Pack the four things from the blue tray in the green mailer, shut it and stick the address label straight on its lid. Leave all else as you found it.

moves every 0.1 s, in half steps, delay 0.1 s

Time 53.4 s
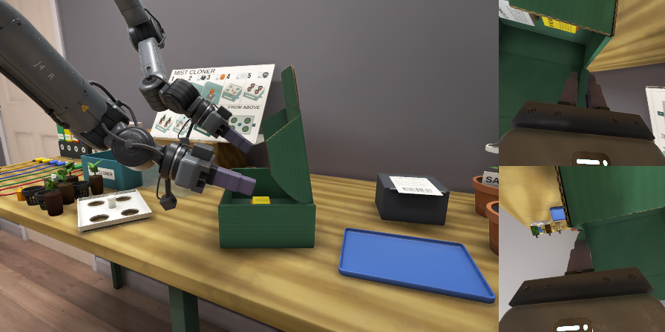C515 R500546380594534500500499600000e418466333 L499539442578562502496501600020e419459504

hold
hold
hold
R502496493498494504530 L503492506503506506510
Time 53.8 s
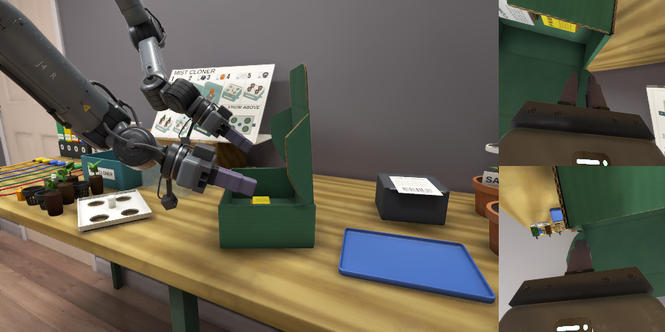C515 R501546380594535501500498600000e418466333 L499539443578562502497501600020e419458504

R498490486494488508500 L504482513505514512500
R498486480492482512500 L507474520508520515500
R498484477491478516500 L509470525509524519500
R497482473489476518500 L510466526512526522500
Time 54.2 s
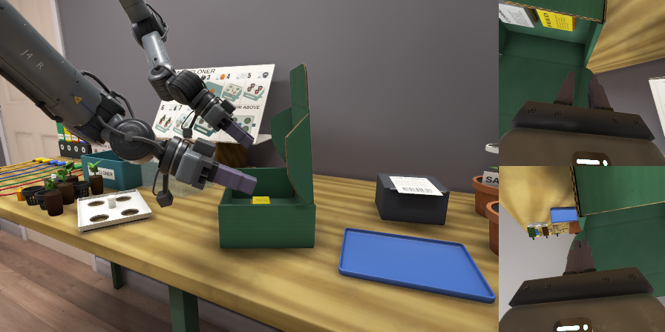C515 R501544377591541507492502600009e418464323 L500535445574568497506498600030e419452511

R496480471488474519500 L510464529512528522500
R497480473489472521500 L508464530510528523500
R500480473489474521500 L508462530511528525500e524448530
R504480475489474518500 L508464530511528525500e536450522
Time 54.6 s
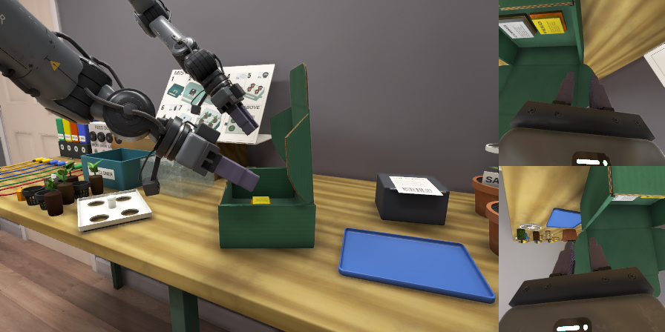C515 R500540371581555520472508596030e423456302 L502527451560579489527492596030e420441520

R510482481489474518500 L508466530511528525500
R516482485488474519500 L513472523511528525500
R523480490489474521500 L523478517513526523500
R527478492490474519500 L531488505512526522500
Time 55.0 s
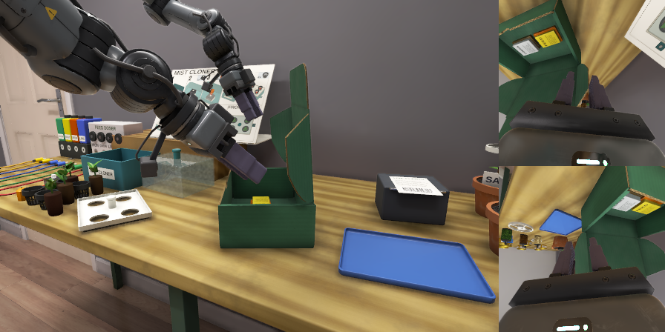C515 R502535367567568529452511587030e434448286 L504520458542590486549490587030e429431524

R527478492489474518500 L536496495509526522500
R525480491489474518500 L533500492509520519500
R523482493489476518500 L526502493508514515500
R519486494492480515500 L512502495504508507500
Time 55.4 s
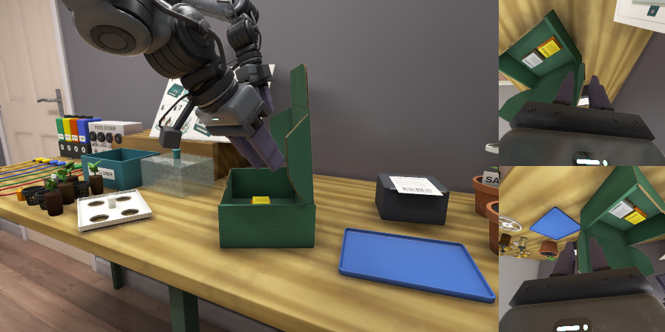C515 R508530365550579534434509575030e451439275 L511518458526596487565493576030e444427517

R513490494494486511500
R506494497495492507500 L499502501
hold
hold
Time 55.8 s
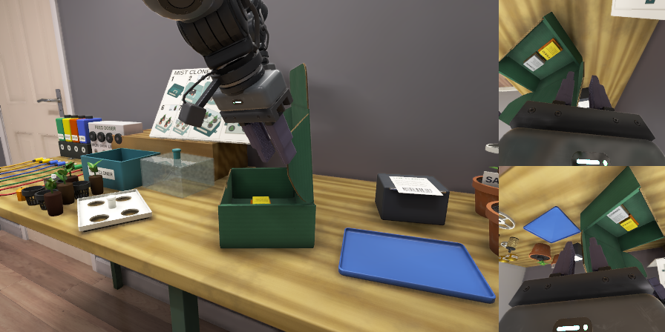C515 R511528364539585535425507566030e464433272 L513518458522597488568494573030e447427515

hold
R505502506 L506504495500502500500
R512506511 L513510491
R519508515500498500500 L516516488500502500500
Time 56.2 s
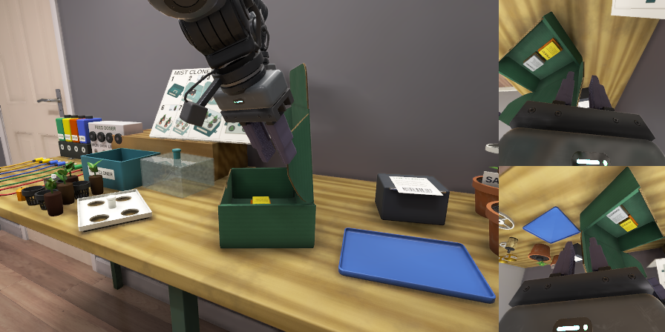C515 R511528364539585535425507566030e464434272 L513519457522597488568494573030e448427515

R520510520 L518518487
R519508518 L518514487500502500500
R512506513500498500500 L513510491
R507502507 L506506495
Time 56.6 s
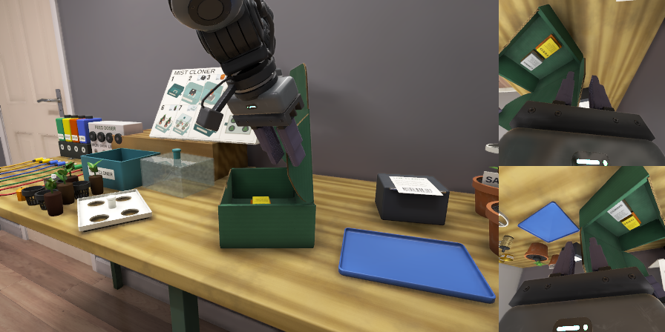C515 R516530368539585535425507565030e465439275 L517522454521597488569494572030e451429511

hold
L500502500
R500500500500500500470 L500500500500500500470
L500500500
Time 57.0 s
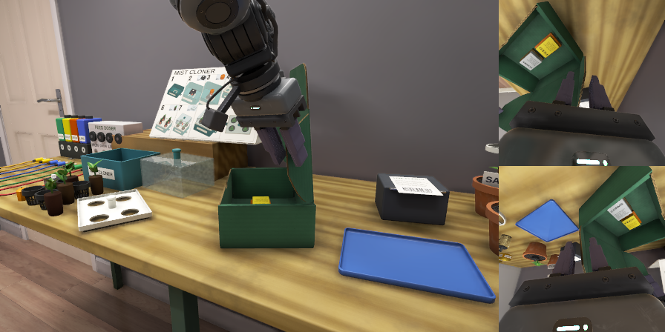C515 R516530369538585535424507565030e466440276 L518523454521597488569494572030e452429510

hold
hold
hold
hold
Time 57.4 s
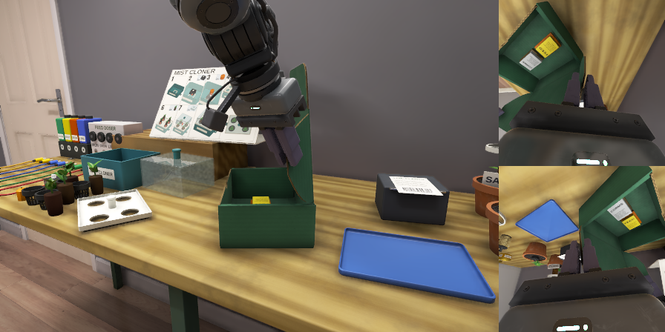C515 R516530369538585535424507565007e466440276 L518523454521597488569494572006e452429510

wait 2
R500500500500502500500
R497502503501508499500 L497500497500494500500
R493502507501516499500 L495502494499486499500e497502503
R487504512503524497500 L489502491497478497500
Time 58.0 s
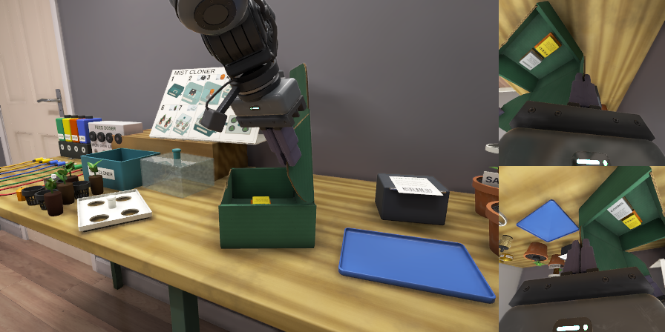C515 R516530369539585535426507567007e464441276 L518523453522597488568494573002e452429510

R485504516504530496500 L488502489497472497500
R483504517504534496500 L487504488496470496500
R485504519504536496500e442546549 L487504488496470496500
R485504519504536496500 L488504487496470496500
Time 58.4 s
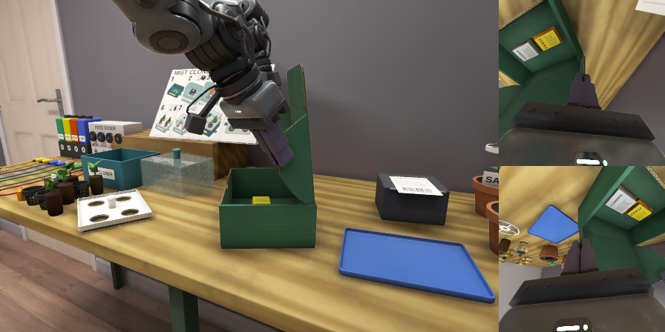C515 R513531372549583527443507582007e453449282 L515524451527596491552494585002e449432510

R486506518503536495500 L490504485496470496500
R488506519505536493500 L490504485495468497500
R490506522506536495500 L492504485495468497500
R490506522506534495500 L492504485495470497500
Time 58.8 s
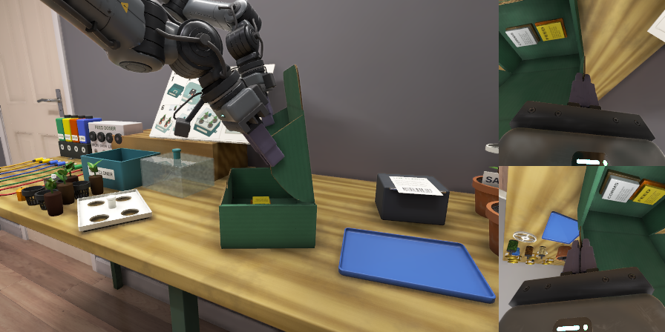C515 R510532376558580515468505595007e440459296 L513524448532595495529495596002e446437510

R492506524506534495500 L491504484493470495500
R493506522506536495500 L491504484493470495500e492516494
R493508522507534493500 L491506484493472493500
R493510519508530491500 L490508485494474490500
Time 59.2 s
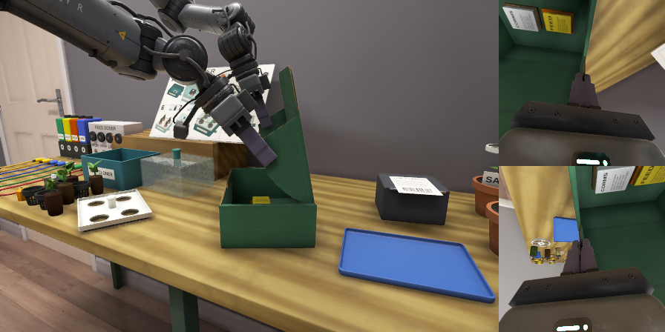C515 R508533380564577502495501600007e431466313 L511525445537593499505499600002e443441508

R491512516506526486500 L487510488494478487500
R491512514505520485500 L486512491494484487500
R492512512503514489500 L486510494495488488500
R495506507502506493500
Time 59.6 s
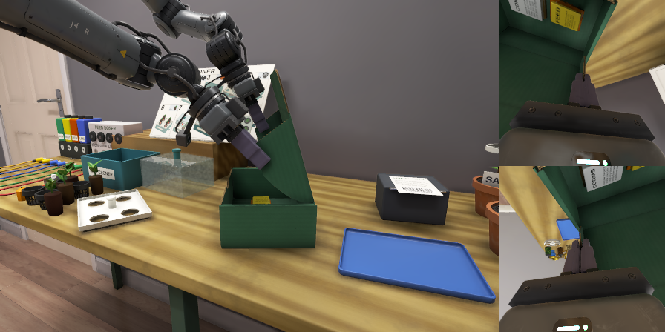C515 R506535384571570492515496599007e426468325 L509527443546589502487504599002e438445508

hold
hold
R501502501
L497502500500500500500
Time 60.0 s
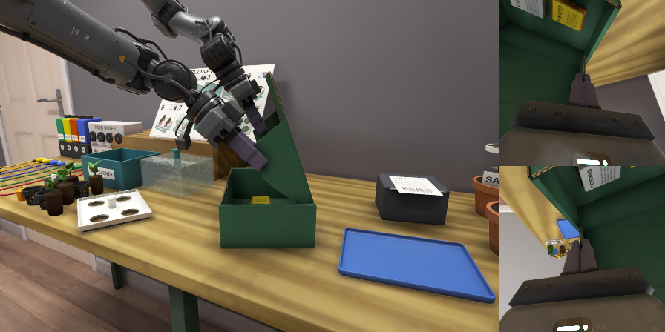C515 R506536384572569491518495598007e425468327 L508528442548588502485506599002e437445509

R499508501499500493500 L493506498500502494500
R494514500499500487500 L489512499499502487500
R489518499500498482500 L483518499500502482500
R487522498498496477500 L479522500501504477500
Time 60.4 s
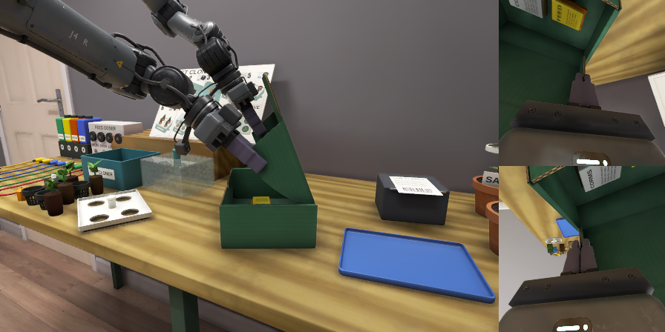C515 R505537384576565490518494598007e425468328 L506529442553585502485507599002e437443511

R487526498496494474500 L477526502503508476500
R486528496494492473500 L478528506504510475500
R488526495493490474500 L481526506506510476500e514516477
R490522495493490477500e493502522 L484522506505510479518e493532477
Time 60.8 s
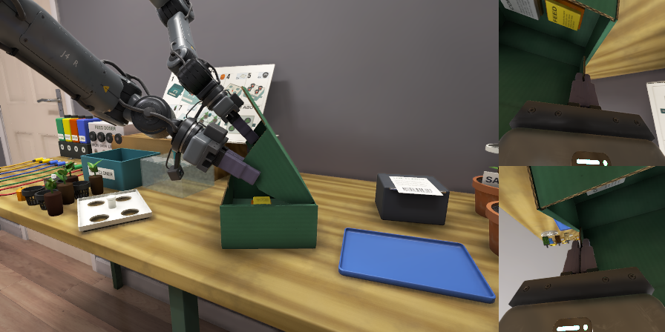C515 R502542384587548492512494599007e425469330 L502535443569573501491507599002e442440510

R493518495494492481500e492500524 L486520505507508483500e487530479
R493514495495494488500 L490514504506506489500e488522484
R499508496496496493500 L496506501503504495500
hold
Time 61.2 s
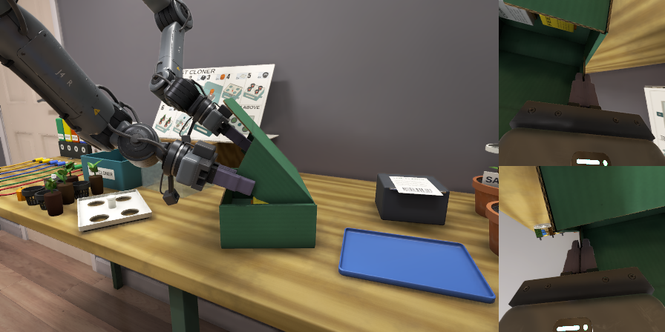C515 R500546383593535496505497600007e425469335 L499539444578562500498503600002e440446505

hold
hold
hold
hold
L490494501500500500534e485506508
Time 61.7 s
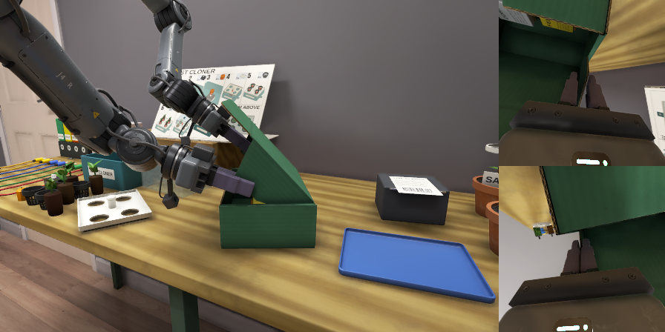C515 R500547382594534497504498600007e425470335 L499539444578562499499502600020e440446505

L479484500e468510515
L469472501501502499500e456508523
L464462502503506500528e449502530
L463450504507514499500e445492538
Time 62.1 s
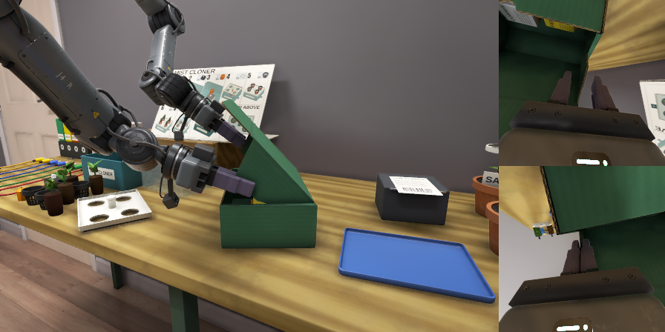C515 R501547382594534497504498600007e425470335 L494534444578562499500502600047e434448508

L461438505510520499500e441482545
L461430505513526499500e432472553
L463424506516532499500e420462555
L463420506516534499500e412456552
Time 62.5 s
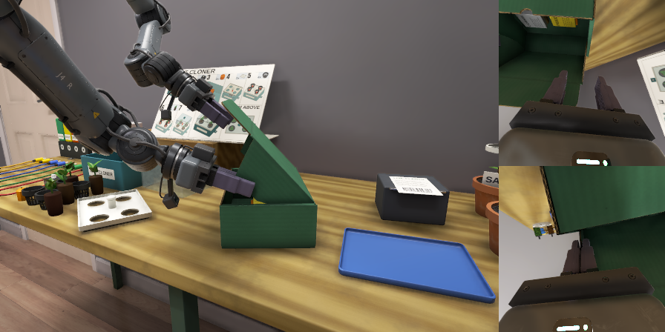C515 R501547382594534497504498600007e425470335 L485520445577563491517493598053e421444518

L463420504516534499500e410452546
L464424502516534499500e423446540
L469428501516532499500
L485440492516532499500
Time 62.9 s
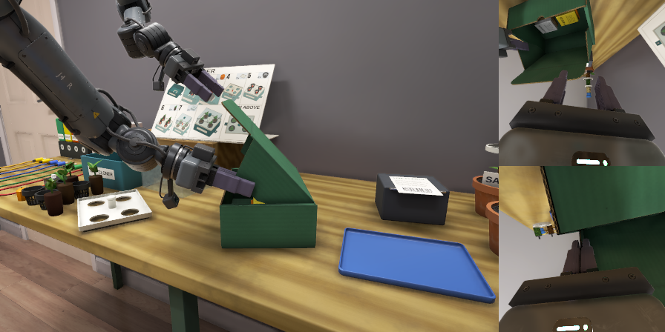C515 R501547382594534497504498600007e425470335 L477502446573565479542481589053e402433529

L503454479516532499500
L525474465514532501500
L542488454514534501500
L551496449516534499500e601484493
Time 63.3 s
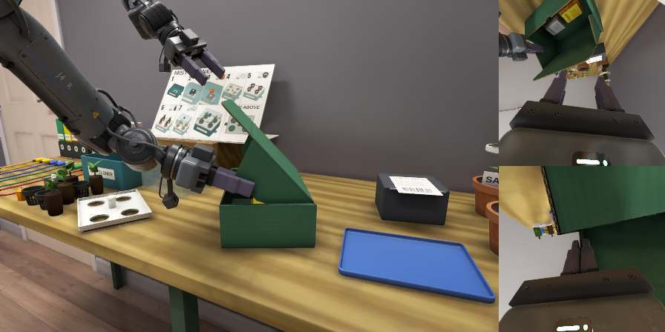C515 R500547382594534497504498600007e425470335 L479494440567568469562471573053e404424533

L554500446517532501500
L556502445517532501500
L554502446517532501500
L548506446517532501500e603482459
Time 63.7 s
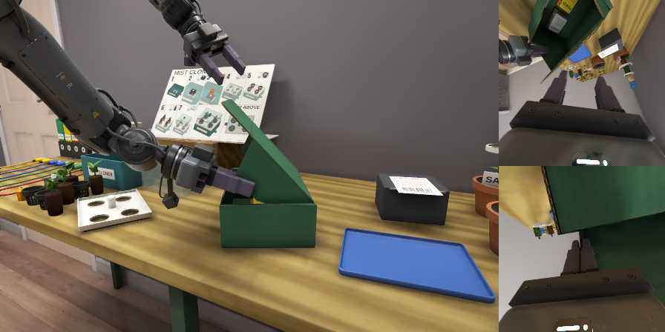C515 R500547382594534497504498600007e425470335 L491494428559572462578463551053e427421529

L544512447517532501500e598480453
L537524451515534502500
L531532454515534502500
L522536456516532499500
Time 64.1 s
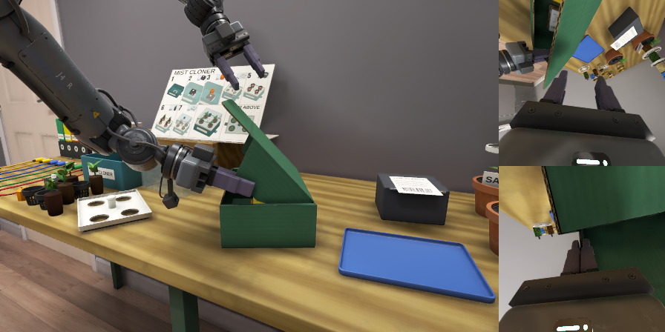C515 R500547382594534497504498600007e425470335 L501498417548577458588459524053e448418519

L514540458514528501500
L496542469510522502500
L483542478508516503500e521510473
L471548488505510509500e511514479
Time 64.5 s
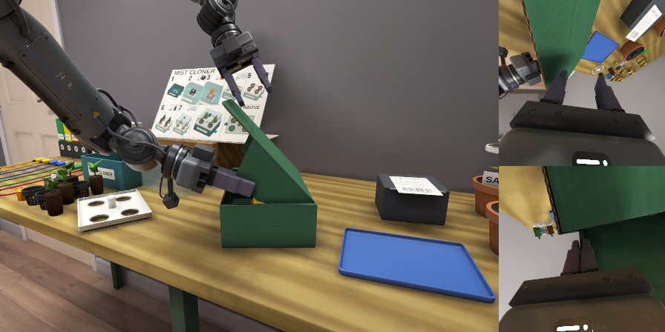C515 R501547382594534497504498600007e425470335 L502507409539582457591459503053e458420509

L469554495502504511500e501524486
L476566500502500517500e502528482
L493570501500500521500
L510564499500500524500
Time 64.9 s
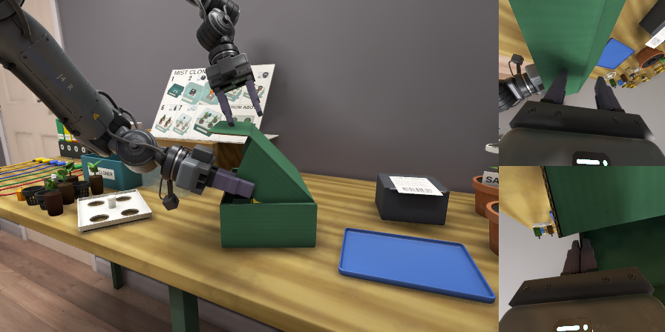C515 R500547382594534497504498600007e425470335 L497519408528586458595469499053e460424504

L521558500500500527500
L530556503503498527500
L537558505503498524500
L534554502502496517500
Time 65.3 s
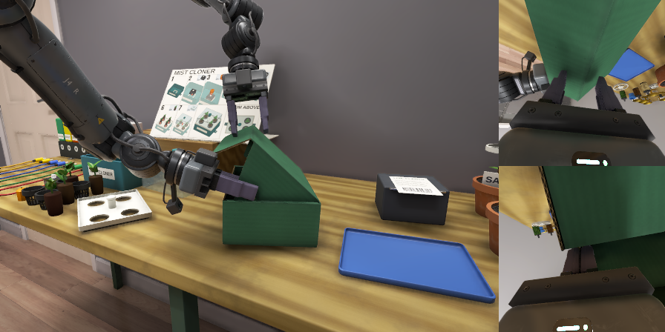C515 R502548382595532496504499600007e426471337 L500525408505590457600493497056e465426496

R499500499500500500513 L499500499499500499500
L492496497499502490500
L496506496498500491503
L503508495499498493500
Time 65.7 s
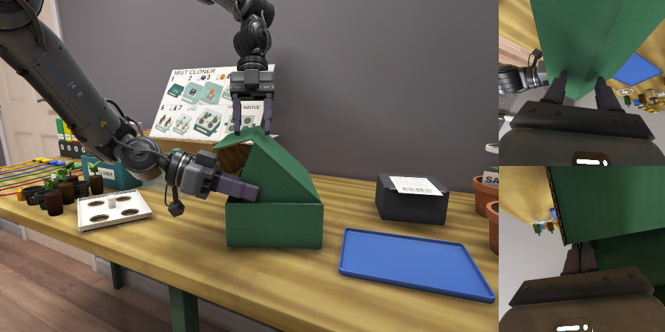C515 R502549381595530495505501600007e427471339 L501524408498590457600500496053e467425493

hold
hold
hold
L500500500499500499497
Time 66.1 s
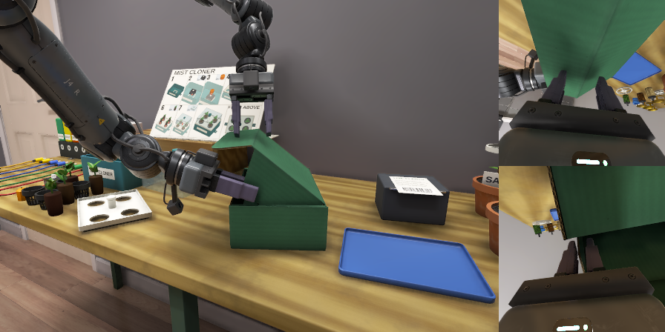C515 R502548381595531495505500600020e426471338 L501525407501590457600498497056e467426493

hold
R501500499500500497500
R504496496498498491500
R509494495498498489500e498500515 L501500501502500496500
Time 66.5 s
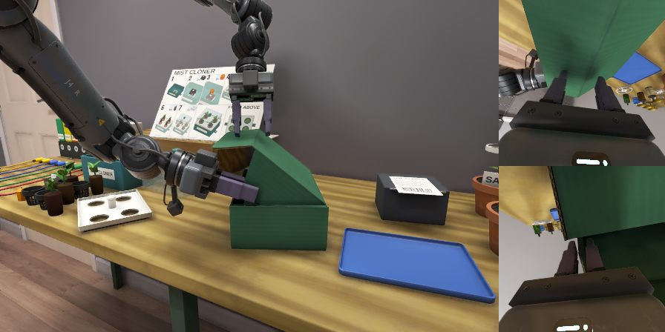C515 R502548381595530496504500600020e426471338 L501525407501590456600497497053e467426494

R509494495496498487500e495498521 L504496502500500492500
R504496496496498490500 L504492502501502486500
R501498499 L506488500501504483500
L507488499499502484500
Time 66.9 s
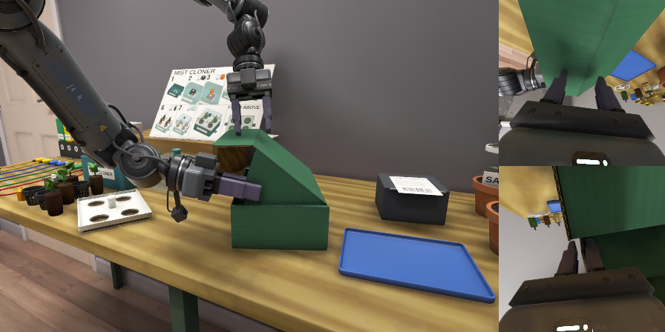C515 R504547380598522497503502600020e426471342 L501524407507590457599490496053e466425495

L506488500501502486500
L503492500501502489500
L503496500
hold
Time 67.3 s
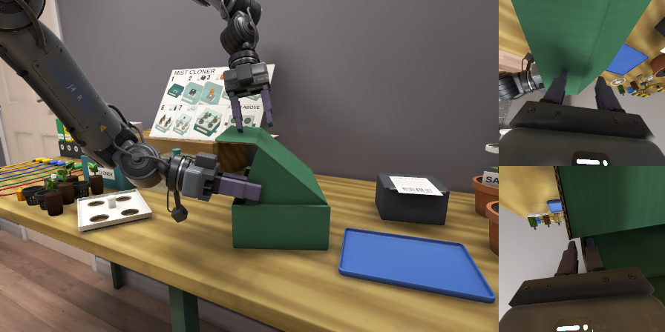C515 R504547380598522497503502600020e426471342 L502521407515589457598481494053e465425498

hold
hold
hold
L501502501
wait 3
R500498500 L500500500
Re496506493 Le506498500
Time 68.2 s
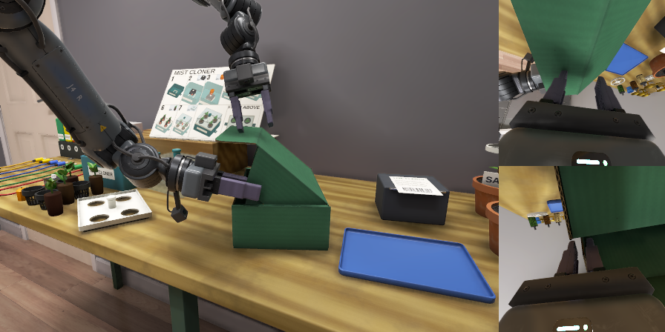C515 R504547380598522497503502600020e426471342 L503521407515589457598481494053e464425498

Re492514485 Le505502503
Re491520478 Le503508506
R500498500e490524474 Le502512509
Re490528471 L500498500e502514509
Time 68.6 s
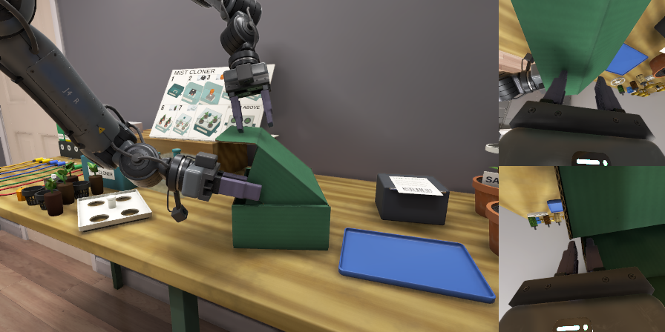C515 R504547380598522497503502600020e425473339 L502521407515589457598481494053e465425499

Re490530471 Le502516509
Re492530473 Le502516509
Re493530474 L501500499e504516507
Re493528480 Le503516506
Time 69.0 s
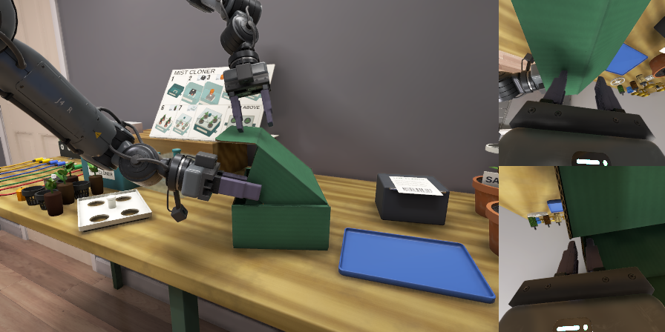C515 R504547380597522497503502600020e423480332 L502521407515589457598481494053e466429501

R500500500e494524484 Le503514506
Re498518489 L500502500e501510504
R500502500 Le500508503
hold
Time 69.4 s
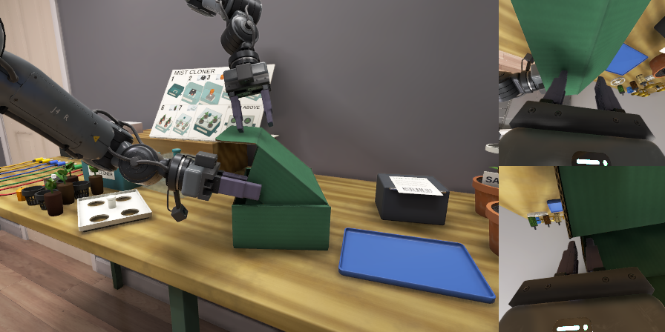C515 R504547380597522497503502600020e422485328 L503521407515589457598481494053e466431502

hold
hold
hold
R500502500500502497500
R500504500500502494500e489500518
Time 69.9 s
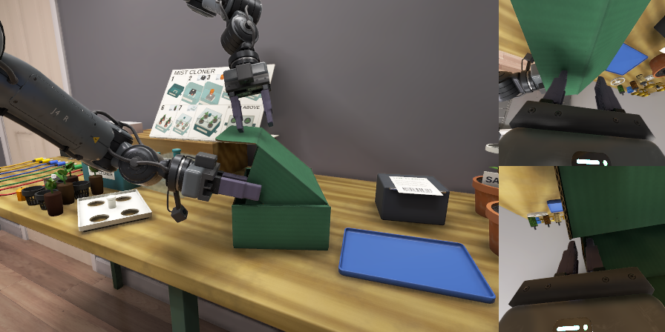C515 R504547380598522497503502600020e422485328 L503521407515589457598481494053e466432502

R500506503500502494500e486500523
R499508501500502494500e489500526
R501506501500502492500e491500529
R499506501500502492500
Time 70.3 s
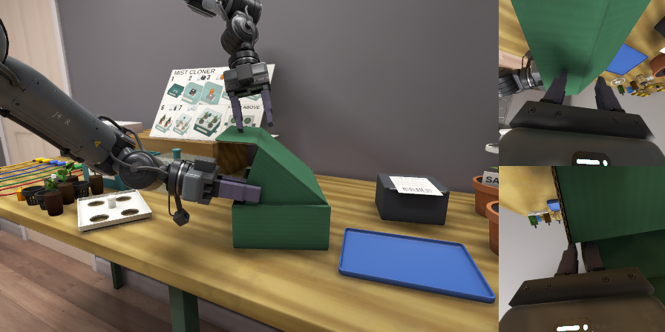C515 R504548380598518495505502600020e419485332 L503521407515589457598481494053e466432502

R499506501499502493500e494500527
R499506501500502494500
hold
hold
